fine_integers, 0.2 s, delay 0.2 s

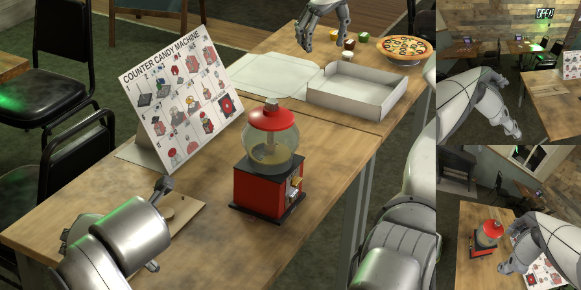R 481 -380 407, -1 5 -100, 63 78 3, 70, tips 12 8 134, 25 94 135, 6 94 135, -12 95 131. L 443 449 392, 8 -54 -84, -99 -14 0, 104, tips 9 10 133, 25 -112 135, 6 -113 135, -11 -113 131. Base. Camera -109 1046 1092, 45 -71 -54, -85 -53 0
48070,-38049,40651,-10428,-29369,-630,7045,1153,752,13391,2493,9406,13528,608,9429,13495,-1160,9504,13146,44300,44857,39240,20375,-17731,6047,10370,876,994,13308,2491,-11244,13485,649,-11260,13530,-1138,-11327,13128,0,0,0

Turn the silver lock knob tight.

done
